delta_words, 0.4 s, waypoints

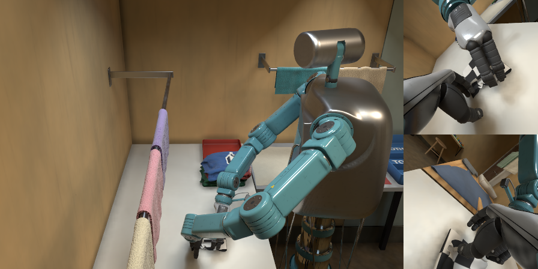R 62 943 1014, -16 98 -10, -22 -13 -97, 46, tips 15 16 124, 21 77 126, 4 78 126. L -20 957 987, 0 100 0, 10 0 -100, 40, tips 15 -19 124, 21 -74 126, 4 -74 125. Base. Camera 986, 0 45 89, 100 0 0

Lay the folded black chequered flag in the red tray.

R left 7 near 14 tipnear 2 cw 2 open 1t500500500i500500500m500500500 L left 2 up 5 near 23 ccw 4 open 1t500500500i500500500m500500500 B500500500
